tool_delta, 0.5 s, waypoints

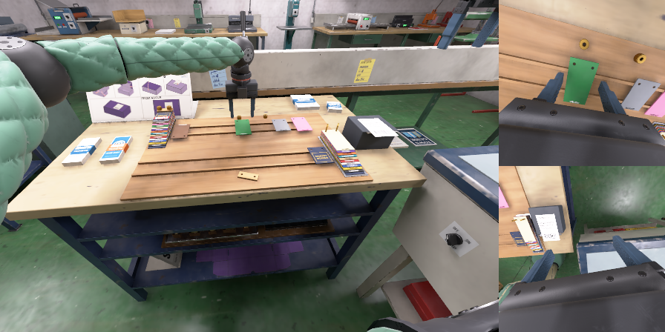R 564 91 607, 0 100 0, 97 0 24, 110. L -28 341 705, 0 100 0, 99 0 10, 66. Camera 400, 0 65 76, 100 0 0

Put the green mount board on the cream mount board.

R500501500500500500500 L501499531500500500500
